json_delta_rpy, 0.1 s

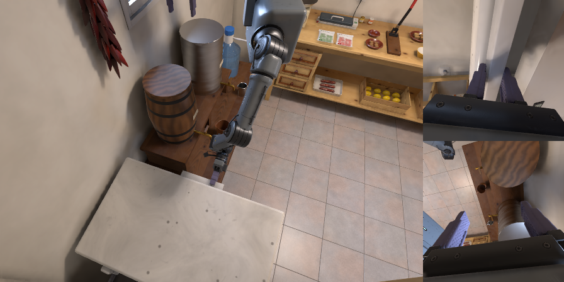R 393 20 1560, -1 4 -100, 92 -38 -3, 94. L 257 512 900, 33 87 -36, -13 -34 -93, 28. Base. Camera 274 1041 2077, -1 -56 -83, -100 0 1

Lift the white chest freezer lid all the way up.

{"left": {"position": {"x": 2.1, "y": 5.8, "z": 21.9}, "rotation": {"roll": -0.8, "pitch": 0.3, "yaw": 0.0}, "grip": 0.00}}
